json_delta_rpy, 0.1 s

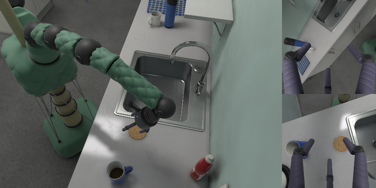R 159 -757 346, -30 42 -86, 59 79 18, 85. L 455 34 490, 31 -67 -68, -95 -26 -18, 102. Camera -70 -1102 1162, 36 46 -81, 79 -61 1

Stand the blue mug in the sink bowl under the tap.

{"right": {"position": {"x": -7.0, "y": -6.5, "z": -4.9}, "rotation": {"roll": 0.7, "pitch": 0.2, "yaw": 3.8}}}
